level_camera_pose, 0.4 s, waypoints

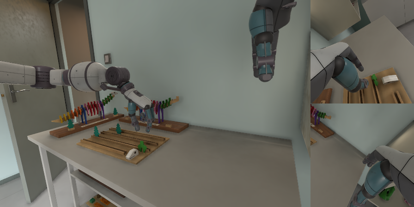R 233 11 358, 0 100 0, 51 0 86, 119, tips 21 -14 152, 30 130 154, 6 130 155. L -68 224 662, 0 100 1, -91 0 42, 15, tips 22 -33 153, 23 -83 155, 9 -54 93. Base. Camera 338, -1 18 98, 100 6 0
R558503340500600500551500586119t500500500i500500500m500500500 L483556416500600501409500542015t500500500i500500500m500500500 B500500500

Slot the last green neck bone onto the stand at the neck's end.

L482562413500600500411500546014
